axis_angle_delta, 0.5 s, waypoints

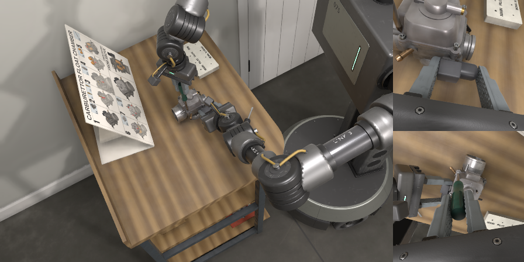R 594 -87 991, 0 0 -100, 71 -70 0, 18. L 523 -86 834, 20 -79 -58, -97 -24 0, 50. Base. Camera 623 654 1989, -3 -50 -86, -96 26 -12

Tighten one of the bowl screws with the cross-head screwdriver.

right position: 0.0 0.0 0.1; rotation: 0.00 0.00 1.00 66.4; gripper: 0.1
left position: 0.0 0.0 0.0; rotation: 0.12 -0.99 -0.03 0.2; gripper: 4.1
